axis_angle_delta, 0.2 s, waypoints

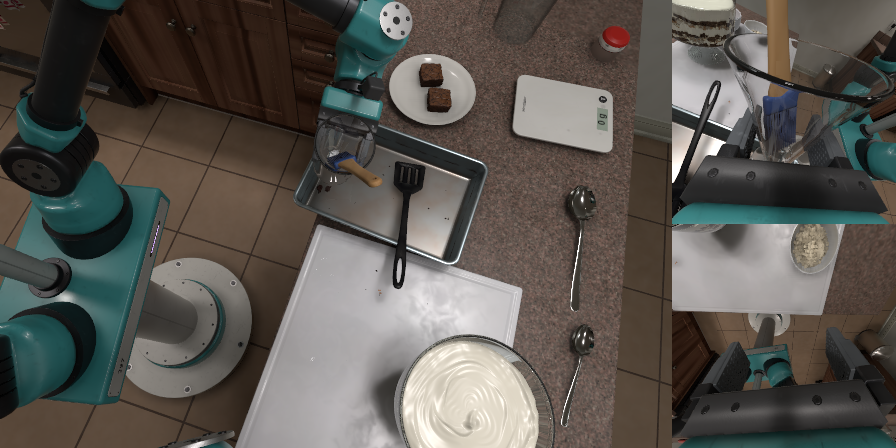R 551 -294 334, 0 0 -100, 0 -100 0, 94. L 576 187 216, -14 -93 -35, -98 9 16, 60. Camera 600 -145 812, -2 35 -94, 100 10 1

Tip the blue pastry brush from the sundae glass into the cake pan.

right position: 0.0 0.0 0.0
left position: 0.0 4.8 -0.9; rotation: 0.93 0.36 -0.06 9.0; gripper: 5.0
